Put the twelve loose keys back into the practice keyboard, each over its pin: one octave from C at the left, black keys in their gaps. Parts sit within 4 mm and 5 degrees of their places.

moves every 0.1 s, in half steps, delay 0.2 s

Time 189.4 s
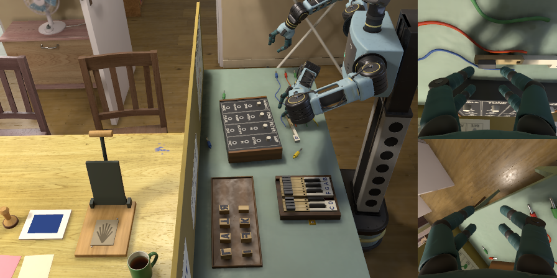C542 R574782738458589517573544447042t519471631i519529631m481529631r481471631e668717755 L573803629460591494514500401042t519529631i519471631m481471631r481529631e573745560

Lt500499500i500502500m500502500r500498500
L503502499t500497498i500507497m500505498r500496498
Lt500493497i500513495m500509496r500491496
Lt500491497i500514495m500511496r500489496
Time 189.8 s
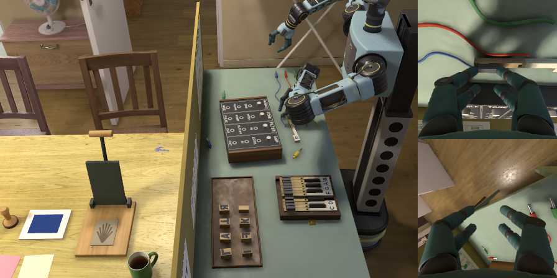C542 R575782738458589517573544447042t519471631i519529631m481529631r481471631e668717755 L573805629460591494514500401029t519522631i519477632m481479631r481521631e573746560

Lt500490497i500514495m500509497r500490497
Li500514496
L501492496
L501484496r500499500
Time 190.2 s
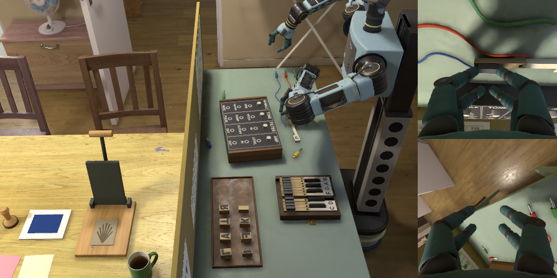C542 R574782738458589517573544447042t519471631i519529631m481529631r481471631e668717755 L573805629460591494514500401026t519521630i519479631m481491627r481509627e573746560

L501472498
L501466498
L501464498
L501468498
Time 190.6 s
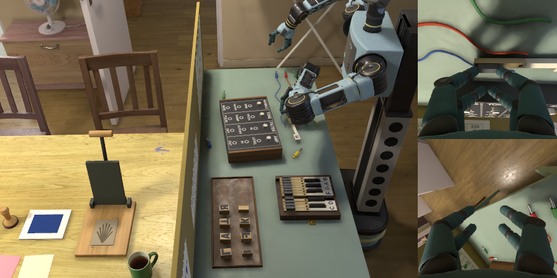C542 R574782738458589517573544447042t519471631i519529631m481529631r481471631e668717755 L573802629460591494514500401026t519521630i519479631m481491626r481508627e573745559

L503476499
hold
hold
hold
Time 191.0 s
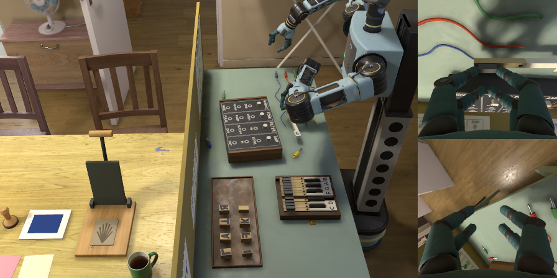C542 R574782738458589517573544447042t519471631i519529631m481529631r481471631e668717755 L573798629460591494514500401026t519521630i519479631m481491626r481508627e573743559

hold
L496490488500496500500
L490480477500492500500
L479462454500484500500
L468446432500478500500e506464440
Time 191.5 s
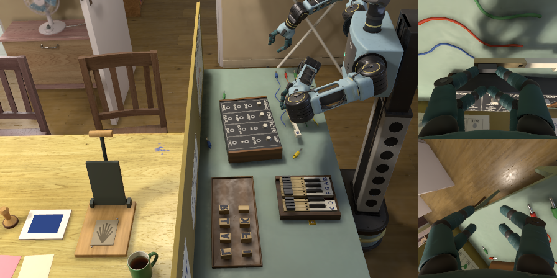C542 R574782738458589517573544447042t519471631i519529631m481529631r481471631e668717755 L573797629460591494515500401026t519521630i519479631m481491626r481508627e573743559

L458434409500470500500e510442423
L453430392500466500500e520432409
L453434382499462502500e531436403
L455442376498460499500e543450399
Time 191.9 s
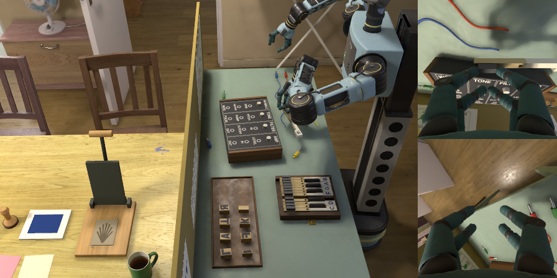C542 R574782738458589516573544447042t519471631i519529631m481529631r481471631e668717755 L568789618461592490527500404026t519521630i519478631m481491626r481508627e573738551

L458460375498458499500
L461476372498458499500
L464490371497456501500
L469496368497456501500
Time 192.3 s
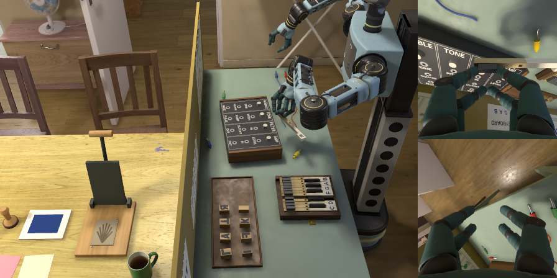C542 R575782738458589516573544447042t519471631i519529631m481529631r481471631e668717755 L560781599464592482547500411026t519521630i519478631m481492626r481508627e579730535

L473498368497456501500
L478498367500458500500
L484498368500458500500
L487498366500458500500
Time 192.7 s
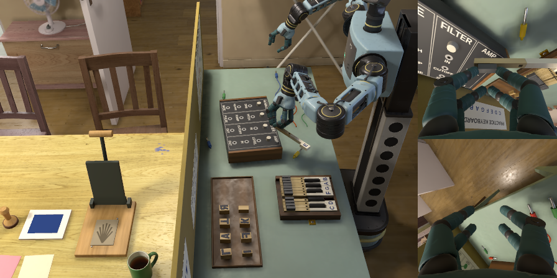C542 R574782738458589516573544447042t519471631i519529631m481529631r481471631e668717755 L555780579470591473566500425026t519521630i519478631m481492626r481508627e590728521

L491500366497458501500t500491498i500515495
L495500367497458501500
L501500368497458501500
L505498369498458499500
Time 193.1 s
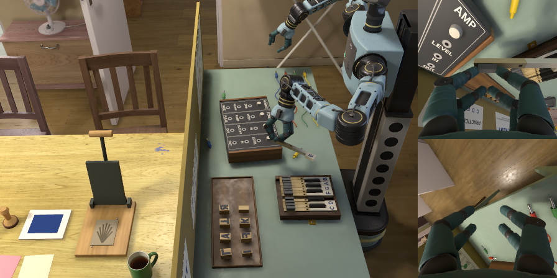C542 R574782738458589517573544447042t519471631i519529631m481529631r481471631e668717755 L553780558477592467581500442026t519521630i519479631m481492626r481508627e604727511

L510498367498458499500
L514500368498458499500
L518504368498458499500
L522512369500458500500
